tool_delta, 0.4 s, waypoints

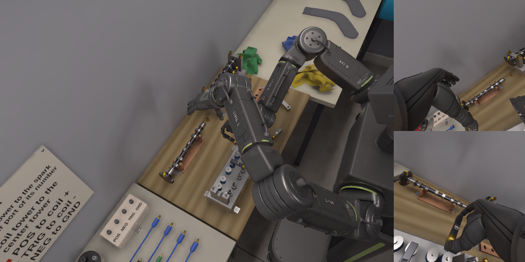R 35 956 593, -14 98 -15, -74 0 67, 39, tips 13 3 105, 13 73 105, 6 37 53, -8 35 48, -18 35 43. L -41 734 554, 0 100 0, 89 0 -46, 81, tips 13 10 103, 18 -89 104, 3 -90 105, -11 -90 102, -24 -88 86. Base. Camera 1108, -8 83 55, 99 10 0

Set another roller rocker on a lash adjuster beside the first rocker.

R567428524504501481484t500519499i501482499m500501499r500500500l500500500 L500500500500500500500 B500500500
